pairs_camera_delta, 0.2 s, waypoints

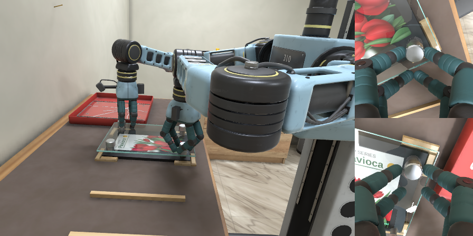R -165 8 804, -7 93 35, -27 -36 89, 26, tips 19 -23 130, 19 19 130, -19 19 130, -19 -19 130. L 8 78 658, -7 93 35, 87 23 -44, 20, tips 18 19 129, 19 -17 129, -19 -7 126, -19 8 126. Base. Camera 1118, 7 -93 -35

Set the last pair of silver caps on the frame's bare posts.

R: position x=-12 y=-6 z=+13 rotation rx=+4.5 ry=-54.8 rz=-21.0 grip=+8 thumb thumb_x=+0 thumb_y=-2 thumb_z=+1 index index_x=+0 index_y=+6 index_z=+1 middle middle_x=+0 middle_y=+5 middle_z=+1 ring ring_x=+0 ring_y=-5 ring_z=+1 | L: position x=+18 y=+2 z=-1 rotation rx=+3.9 ry=-55.3 rz=-20.8 grip=+17 thumb thumb_x=+1 thumb_y=+7 thumb_z=+2 index index_x=+0 index_y=-10 index_z=+3 middle middle_x=+0 middle_y=-17 middle_z=+6 ring ring_x=+0 ring_y=+17 ring_z=+5 | base forward=+0 left=+0 turn_left=+0.0
